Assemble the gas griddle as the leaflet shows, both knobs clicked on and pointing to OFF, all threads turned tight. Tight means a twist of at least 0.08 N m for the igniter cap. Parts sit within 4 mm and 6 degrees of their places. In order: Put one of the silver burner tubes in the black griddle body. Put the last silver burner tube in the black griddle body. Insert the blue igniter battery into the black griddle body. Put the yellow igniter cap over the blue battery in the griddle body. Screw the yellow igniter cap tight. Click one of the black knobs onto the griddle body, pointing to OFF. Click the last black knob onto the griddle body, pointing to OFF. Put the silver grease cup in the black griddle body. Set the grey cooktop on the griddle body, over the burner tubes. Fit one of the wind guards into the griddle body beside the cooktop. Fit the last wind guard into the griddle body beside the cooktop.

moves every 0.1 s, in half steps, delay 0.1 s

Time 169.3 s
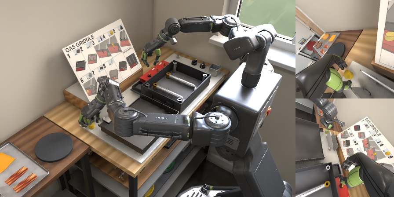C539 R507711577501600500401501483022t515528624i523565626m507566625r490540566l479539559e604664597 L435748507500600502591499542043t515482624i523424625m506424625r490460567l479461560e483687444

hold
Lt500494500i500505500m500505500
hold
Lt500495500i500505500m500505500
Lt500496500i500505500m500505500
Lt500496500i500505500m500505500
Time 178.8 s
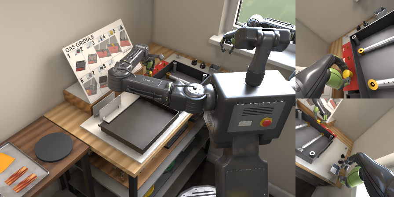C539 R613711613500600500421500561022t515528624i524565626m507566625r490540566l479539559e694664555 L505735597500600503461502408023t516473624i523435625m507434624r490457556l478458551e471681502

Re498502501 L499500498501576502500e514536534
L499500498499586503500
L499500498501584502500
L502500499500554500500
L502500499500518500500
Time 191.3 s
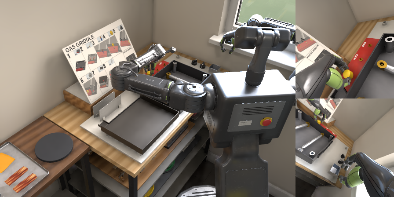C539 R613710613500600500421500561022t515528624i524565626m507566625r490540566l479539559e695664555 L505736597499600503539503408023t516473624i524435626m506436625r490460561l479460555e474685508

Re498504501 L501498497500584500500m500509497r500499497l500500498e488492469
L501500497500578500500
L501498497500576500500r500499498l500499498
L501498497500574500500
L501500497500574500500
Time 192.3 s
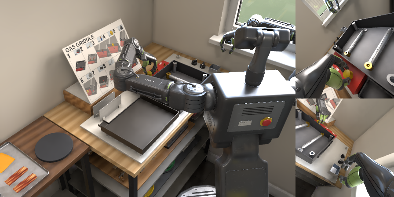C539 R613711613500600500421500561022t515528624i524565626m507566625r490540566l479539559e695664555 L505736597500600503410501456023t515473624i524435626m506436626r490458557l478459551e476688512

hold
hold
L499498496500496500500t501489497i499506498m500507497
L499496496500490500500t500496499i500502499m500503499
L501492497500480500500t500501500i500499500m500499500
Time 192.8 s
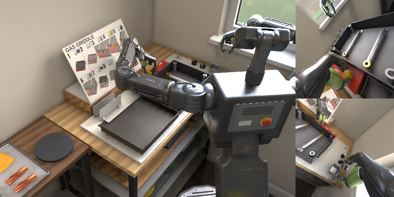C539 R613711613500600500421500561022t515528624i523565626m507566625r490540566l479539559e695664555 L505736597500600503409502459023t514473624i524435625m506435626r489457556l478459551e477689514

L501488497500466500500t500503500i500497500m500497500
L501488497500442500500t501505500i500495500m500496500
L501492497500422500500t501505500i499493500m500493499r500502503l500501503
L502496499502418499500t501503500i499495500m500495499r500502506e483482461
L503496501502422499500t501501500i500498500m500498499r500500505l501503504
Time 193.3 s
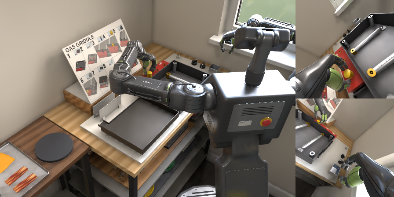C539 R613710613500600500421500561022t515528624i524565626m507566625r490540566l479539559e695664555 L505734597499600503440502420035t514479624i524428626m506428626r490459558l478459553e472687505

L504498499501426497500r500500503l501501504
L504498499501426497500r500500502l501501504
L502496499502424499500r500500502l500499503
L502496499502418499500r500500502l500500502
L502496499501410497500r500500502
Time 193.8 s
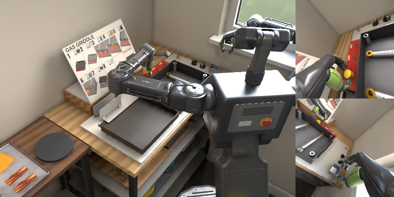C539 R613711613500600500421500561022t515528624i523565626m507566625r490540566l479539559e694664555 L505734597500600503508503400037t515479624i524427626m506427625r490459563l478461558e471684501

L502496499501406497500l501500501
L502496499502406499500
L502498499500406500500r500501501
L502500499499408498500t500496500i500505500m500504500e545498576
L502504499499430498500i500506500
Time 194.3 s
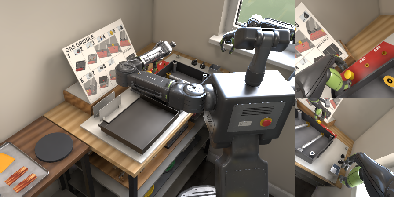C539 R613711613500600500421500561022t515528624i523565626m507566625r490540566l479539559e695664555 L505734597500600504581502442036t515479624i524428626m506427625r490459566l479461560e478685516

L501506497500454500500t500496500i500506500m500504500
L502506496500474500500t500497501i499506500m500504501
L501502497500486500500t500500501i500506500m500504501
L501500497499496498500t500502500i500501500m500505500
L501500497497510499500m500506499
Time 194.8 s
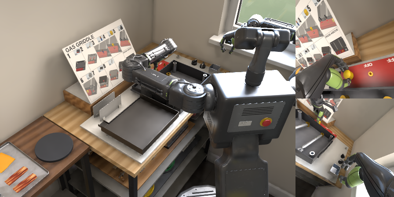C539 R613710613500600500421500561022t515528624i523565626m507566625r490540566l479539559e695664555 L505735597500600504596501472026t515476625i524435626m506434626r490460566l479461560e484686525

L501500497498546501500t500497499i499503499m500501499
L502498499501584502500t501491499i499506499m500503499r500500499l500500499e459494441
L502498496501602502500t501486497i499508498m500505498r500500497l500500497
L502498496499606503500t501484496i499510497m500507497
L503498498499600503500r500500497l501499497
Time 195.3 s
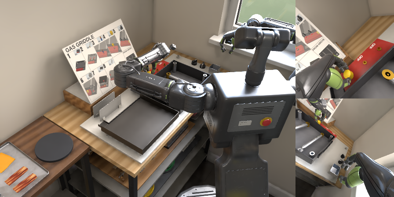C539 R613710613500600500421500561022t515528624i523565626m507566625r490540566l479539559e695664555 L505736597500600503560503420023t516474624i524435626m506436625r490460564l479461558e476685513

L503498498500594500500i498511497r500500497e476492448
L502498496500588500500l501499498
L502498496500580500500m500508497r500500497l500500498
L502498496500574500500
L502498496500572500500t501487497r500499497l500500498
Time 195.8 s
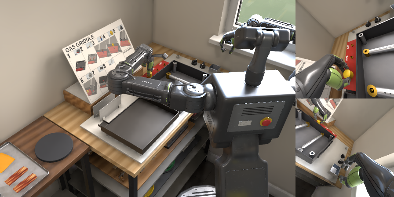C539 R613711613500600500421500561022t515528624i523565626m507566625r490540566l479539559e695664555 L505736597500600503481503402022t515473624i525435626m506436625r490460560l479460554e471684501

L502498496501574502500
L502496496499574503500r500499498l500499498
L502498496498582501500e521526548
L501498494498592501500
L501496494498570501500r500499499l500499499
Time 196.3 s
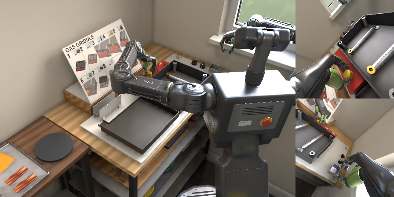C539 R613711613500600500421500561022t515528624i524565626m507566625r490540566l479539559e695664555 L505736597499600504420502440022t515473624i525435626m506436625r490459557l478459552e473688507

L501496494497532499500
hold
hold
L500498493500496500500t500488497i498510497m500506498r500499500
L500498493500490500500t500494499i499505499m500503499
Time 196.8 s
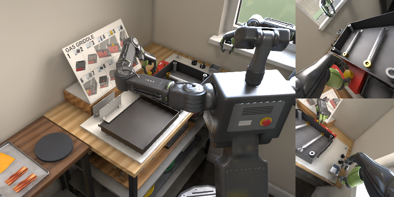C539 R613711613500600500421500561022t515528624i524565626m507566625r490540566l479539559e695664555 L505736598500600504408502460022t516473624i524435626m506437625r490458556l478458551e477690514

L501500494498480501500t500501500i500499500m500499500r500501500
L501502494497468499500t500503500i500497500m500498500r500501500
L501504494499448498500t501505500i500496500m500496500
L499502496499430498500t501506500i500491500m500493500r500501502l500501501
L501500497499422498500t500503500i500494499m500493499r500501506l501502505
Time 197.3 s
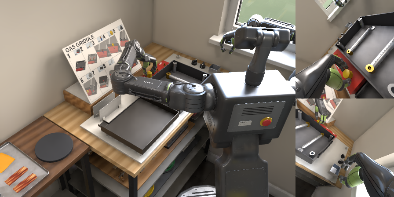C539 R613710613500600500421500561022t515528624i523565626m507566625r490540566l479539559e695664555 L505737597499600503426502433031t516477624i524431626m506432626r490458556l478458551e474690508

L502496499501424497500i499498499r500501505l500501504e488482472
L504496499502426499500t499499500m500499500l501502504
L504496499502426499500t499495500i500504500m500503500r500500505l501501505
L503496501502438499500t499494500i500505500m500504500
L500496500502456499500t500495500i500505500m500505500
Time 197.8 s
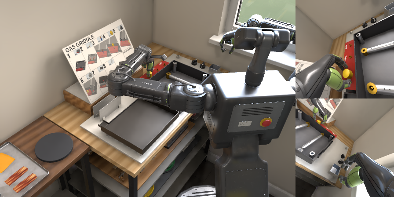C539 R613711613500600500421500561022t515528624i523565626m507566625r490540566l479539559e694664555 L505737597500600503487503401033t515477624i524429625m506428625r490460564l479461558e471686501

L502496499502472499500t500495500i500505500m500504500
L503498498500486500500t500499500i500505500m500504500
Lt500501500i500501500m500504500
L502498499500506500500m500504501
L501498497498532501500t501495499i500503499m500501500
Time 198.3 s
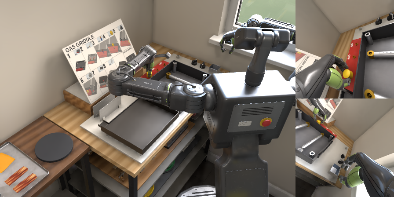C539 R613711613500600500421500561022t515528624i524565626m507566625r490540566l479539559e694664555 L505736597500600504504504400026t514475625i524433626m506434625r490460566l479461560e471686502

L502498496498558501500t502484496i499508498m500504498r500500498l500500498
L502500496500572500500t502479494i498512497m500508496r500500497
L502498496500576500500l501500497
L505498497499576503500t499481494i498514496m500509496r500500497
L506496498501558502500t498479493i498516495m500510496r500500497l501500497
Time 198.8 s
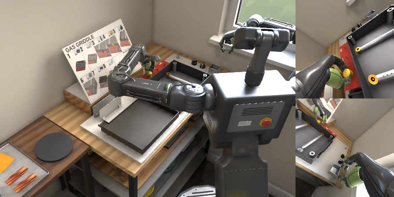C539 R613711613500600500421501561022t515528624i523565626m507566625r490540566l479539559e695664555 L504737597500600503449503414022t518471624i523433626m506435625r490460563l479461557e471687502

L507496495500528500500t497476492i498517495m500510496
Lt495475491r500500497l500500498
Lt494475491l500500498
Lt495477492i499516495m500508497
Lt497489497i500508498m500504498
Lt500501500i499500500m501500500r500500501l500500501
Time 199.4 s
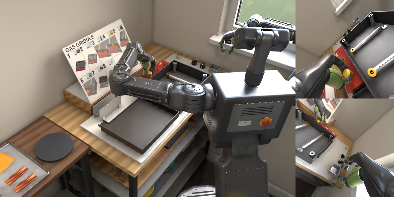C539 R613711613500600500421501561022t515528624i523565626m507566625r490540566l479539559e695664555 L505737597500600504434503425021t520471624i524434626m505436624r491460559l479461553e473689505

Lt500503500i499497500m500498500
Lt500504500i499496500m500496500
Lt498506500i500494500m500494500r500500502l500500502
Lt497504500i501496500m501493500l500500503
Lt496502500i501499499m501496500r500500502l500500503
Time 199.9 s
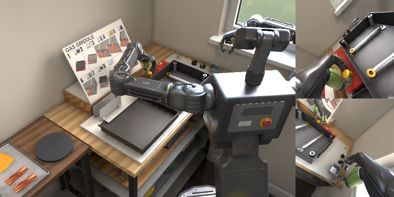C539 R613710613500600500421500561022t515528624i523565626m507566625r490540566l479539559e695664555 L505736597500600503434503425033t519477624i523428626m505430625r491460561l479461555e473689505

Lr499500502l500500503
L500486500e500490500
L501464497t499500500r500500502l500500502
L501438497r500500502
L502420499r500500502
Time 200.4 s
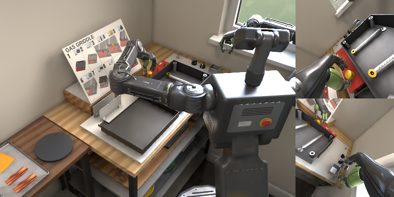C539 R613711613500600500421501561022t515528624i524565626m507566625r490540566l479539559e695664555 L505731597500600503434502425036t516478624i524428625m506427625r490460564l478461559e472687505

L503422501r500500502
L503436498
L503458498
L502482499
hold
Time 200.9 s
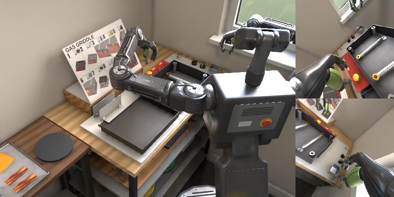C539 R613711613500600500421500561022t515528624i524565626m507566625r490540566l479539559e695664555 L505716597500600503434502425036t515478624i524428625m506427625r490460566l478461559e473682506

hold
hold
B500500504
B500500514
B500500528
B500500542
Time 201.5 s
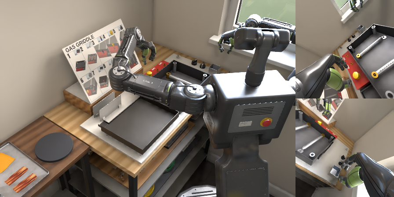C539 R610711614500600500419500559022t515528624i523565626m507566625r490540566l479539559e693664557 L502716594500600503436502423036t515478624i524428625m506427625r490460566l478461559e472682504

B500501554
B500501562
B500500568
B500500572
B500501573
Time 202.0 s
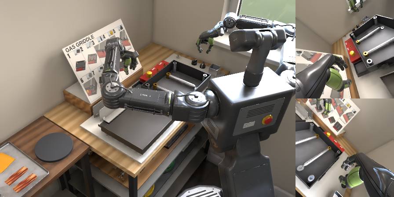C539 R577711611500600500408501539022t515528624i523565626m507566625r490540566l479539559e673664574 L476716568499600503455502411036t515478624i524428625m506427625r490460566l478461559e469682476

B500501570
B500500564
B500500556
B500500546
B500500533
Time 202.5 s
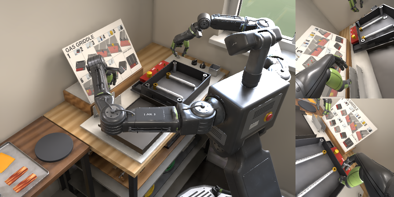C539 R543710601501600500401501515022t515528624i523565626m507566625r490540566l479539559e645664589 L456716535499600503478503402036t515478624i524428625m506427625r490460566l478461559e472682442

B500500520
hold
hold
hold
hold
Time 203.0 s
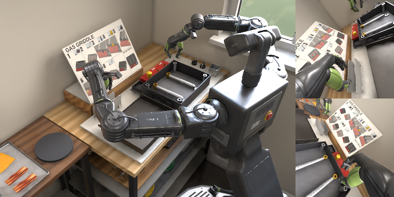C539 R537711598501600500401501510022t515528624i523565626m507566625r490540566l479539559e637664591 L453716527498600503483502401036t515478624i524428625m506427625r490460566l478461559e474682433

hold
R515506514499508498500
R528516534498516497500
R539526553497524495500
R548532566497530495500
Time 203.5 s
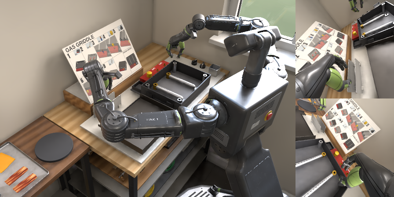C539 R541713603502600499402502518022t515528624i524565626m507566625r490540566l479539559e639665592 L453716527498600503483502401036t515478624i524428625m506427625r490460566l478461559e474682434

R555536572495534493500e523508501
R555536572497534492500
R555534572497534492500
R555536572497534492500t500499500
R555536572497534492500
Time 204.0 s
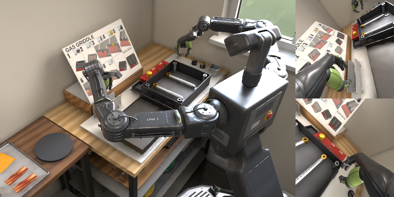C539 R556723623508599493413510548022t515528624i523565626m507566625r490540566l479539559e645668592 L453716527498600503483502401036t515478624i524428625m506427625r490460566l478461559e474682434

R555536572497534492500e501508502
R555536572495534493500e498508501
R553534573497534495500i500501500m500501500e492512503
R553536570497534492500
R549534563497532492500
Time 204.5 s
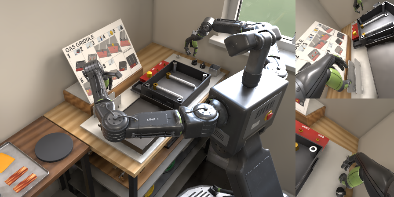C539 R571734643511598486434518573024t515527624i524566626m507566625r490540566l479539559e647672592 L454716527498600503483502401036t515478624i524428625m506427625r490460566l478461559e474682434

R535534547499522496500
R521532527501512497500
R511518512
R504504502500502500500
hold
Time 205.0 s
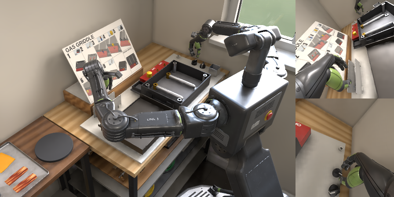C539 R578742652512598483446521582024t515527624i524566626m507567625r490540566l479539559e644676593 L454716528498600503483502401036t515478624i524428625m506427625r490460566l478461559e474682434

hold
hold
hold
R501518494
R502538492499498498500
R503542493
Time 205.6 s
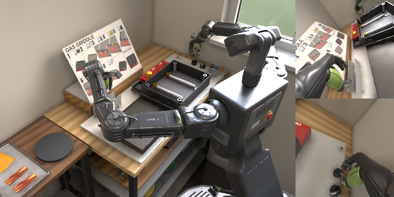C539 R577745651512598482446521582024t515527624i524566626m507567625r490540566l479539559e644677593 L453716527498600503483502401036t515478624i524428625m506427625r490460566l478461559e474682434

R501530497
R502516499
hold
hold
Rt500505500i500495500m500495500
hold
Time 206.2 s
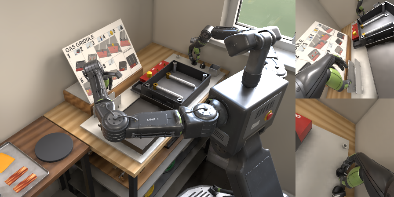C539 R577751651513598482446522581024t515528624i524566626m507567625r490540566l479539559e643680594 L454716527498600503483502401036t515478624i524428625m506427625r490460566l478461559e474682434

Rt500505500i500494500m500495500
Rt500505500i500494500m500495500
Rt500500499i500499500m500495500
Rt500499500m500495500
Rt500505499i500496499m500499499
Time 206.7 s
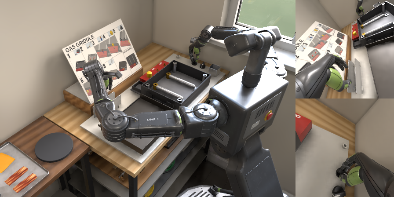C539 R577751651513598482446522581012t515532624i524560626m507558626r490540566l479539559e643680594 L453716527498600503483502401036t515478624i524428625m506427625r490460566l478461559e474682434

Rt501515496i499492498m499497498r500500498l500500498
Rt502522492i498489496m499494496r500500497
Rt502522492i498489496m499491496r500500497l501500497
Rt502520493r500500497
Rr500500497l501501498
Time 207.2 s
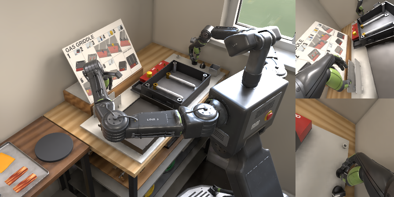C539 R577750651513598482446522581007t515536624i524558625m506558625r490540563l479539557e643680594 L454716527498600503483502401036t515478624i524428625m506427625r490460566l478461559e474682434

Rr500500497l501501498
Rr500500497l500500498
Rl500500498
Rr500501497l500500498
hold
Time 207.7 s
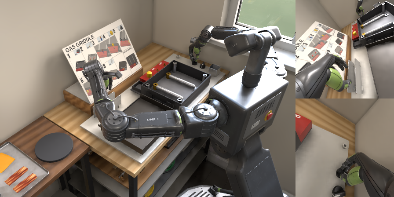C539 R577750651513598482446522581007t515536624i524558625m506558625r490540559l479540553e643680594 L454716527498600503483502401036t515478624i524428625m506427625r490460566l478461559e474682434

R502500496t503519493l500501498
hold
R503500498i498489496r500501499l500501499
R502500499
hold
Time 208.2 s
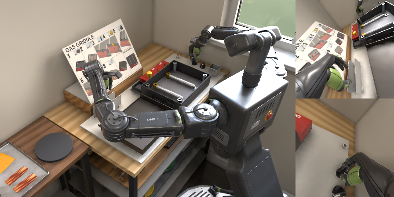C539 R578751651513598482446522581007t515536624i524558625m506558625r490541557l478541551e643680594 L454716527498600503483502401036t515478624i524428625m506427625r490460566l478461559e474682434

Ri497489496r499502499l500501500
R503488498
R502468496500498500500e503484498
R502444492501488502500e506470498
R501424480501472502500e517468496
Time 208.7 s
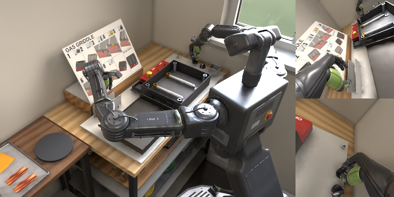C539 R578746651513598482444522580007t515536624i523558626m506558625r490543556l478542551e644679594 L454715528498600503483502401036t515478624i524428625m506427625r490460566l478461559e474682434

R502424472500458500500e524480493
R502434464501450502500
R501444463501446502500
R504446463500446500500
R503454469500452500500
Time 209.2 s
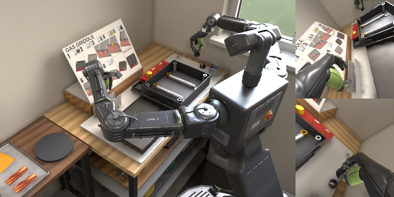C539 R578729643518598490416520550007t515536624i523558626m506558625r490543556l478542551e650673592 L454715527498600503483502401036t515478624i524428625m506427625r490460566l478461559e474682433

R502462474501462502500
R502476482498476501500
R503488491498488501500
hold
hold
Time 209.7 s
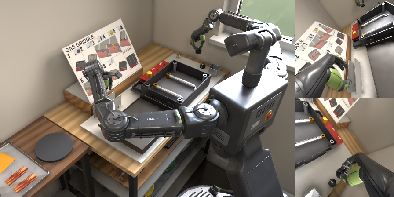C539 R578722638519598495406520527007t515536624i523558626m506558625r490543556l478542551e652672592 L454716527498600503483502401036t515478624i524428625m506427625r490460566l478461559e474682434

B500500501
B500498508
B500494520
B500490535
B501486548
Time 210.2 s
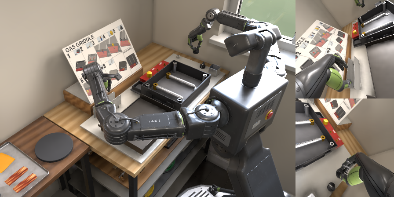C539 R572722638519598495405520523007t515536624i523558626m506558625r490543556l478542551e650672594 L452716522498600503487502401036t515478624i524428625m506427625r490460566l478461559e476682431

B501483559
B501481565
B501480570
R502498499 B501479571
B501480569
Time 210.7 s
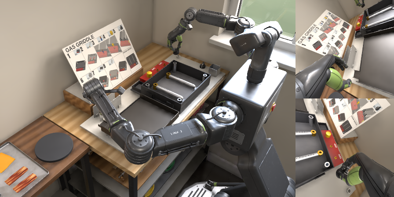C539 R540722634520598500402520499007t515536624i523558626m506558625r490543556l478542551e628672608 L452715492498600502511502401036t515478624i524428625m506427625r490460566l478461559e495682410

B501482563
B501484556
Rt502519493i498488495 B501487545
B501491532
B500495518
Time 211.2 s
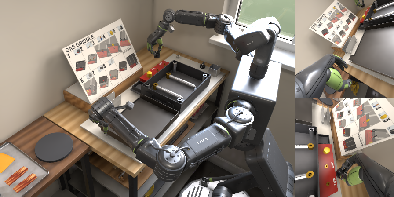C539 R514722624519598504404520479007t515536624i523558625m506558625r490543556l478542551e602672617 L457715467497600502532502405036t515478624i524428625m506427625r490460566l478461559e519682394

hold
hold
hold
hold
hold
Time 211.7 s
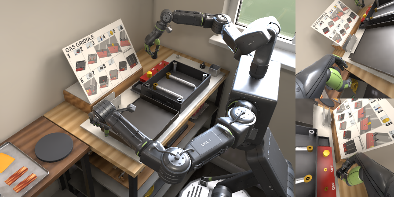C539 R511722622519598505405520477007t514536624i523557625m506558625r490543556l478542551e599672618 L458716464497600502534502406036t515478624i524428625m506427625r490460566l478461559e522682393

hold
hold
R508502490500486500500
R511508480498468501500
R515514473498454501500
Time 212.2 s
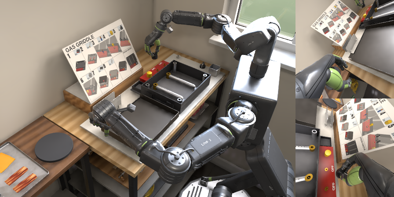C539 R512723621519598506407520469007t514536624i523557625m506558625r490543556l478542551e599673618 L458716464497600501534502406036t515478624i524428625m506427625r490460566l478461559e522682393

R519520465498444501500
R521520461498440501500
R521522464497442502500e489514498
R515526473497454502500e491512497
R511528480498470501500
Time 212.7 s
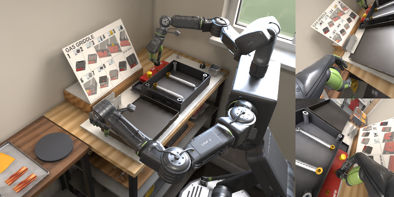C539 R516729612512599512434517427007t514536624i523557625m506558625r490543556l478542551e598677619 L458716464497600501534502406036t515478624i524428625m506427625r490460566l478461559e522682393

R506518488500484500500
hold
R503498501
hold
hold
hold
